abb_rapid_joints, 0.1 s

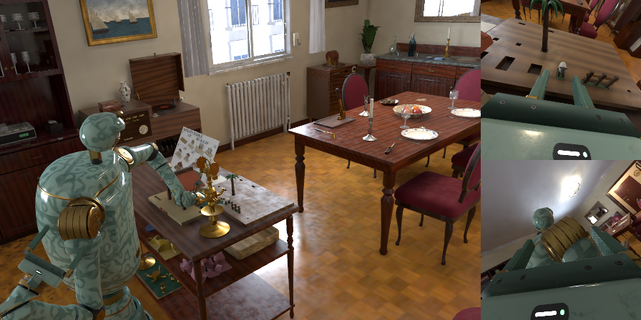R joints 6 2 118 136 -48 125 -11, 47 -317 1196, 47 72 51, 84 -19 -51, 110. L joints 55 76 -103 100 -6 -74 -23, 448 564 821, 76 53 -37, 57 -82 -1, 44. Torso joints 323. Base. Camera 550 -1324 1814, 1 92 -38, 100 -4 -7
T_ROB_R: MoveAbsJ [6.5,2.2,118.0,136.4,-48.5,124.6,-11.0], vmax, fine, tool0;
T_ROB_R: g_MoveTo 110.0;
T_ROB_L: MoveAbsJ [54.7,76.5,-103.0,99.7,-5.7,-73.8,-23.2], vmax, fine, tool0;
T_ROB_L: g_MoveTo 43.7;
Set_torso [322.5];
Set_base [0.0,0.0,0.0];

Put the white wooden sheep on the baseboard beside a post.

T_ROB_L: MoveAbsJ [54.6,76.2,-103.0,99.1,-5.8,-73.3,-23.3], vmax, fine, tool0;
